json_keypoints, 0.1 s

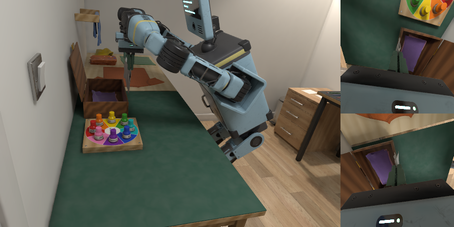R 542 -188 241, 0 -1 -100, -100 -8 1, 2. L 526 35 240, 0 1 -100, 100 8 0, 2. Base. Camera 573 1120 551, -21 -87 -44, -98 19 11
{"right": {"points": [543.0, -187.2, 361.1, 553.6, -186.9, 241.1, 531.3, -188.8, 241.2]}, "left": {"points": [526.2, 34.6, 360.0, 537.3, 36.1, 240.0, 514.9, 34.4, 240.0]}, "base": [0.0, 0.0, 0.000]}

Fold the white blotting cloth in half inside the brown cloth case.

{"right": {"points": [567.1, -185.2, 344.1, 578.6, -185.0, 224.1, 555.5, -186.9, 224.2]}, "left": {"points": [550.3, 36.5, 343.0, 562.3, 38.1, 223.1, 539.0, 36.3, 223.0]}, "base": [0.0, 0.1, 0.000]}
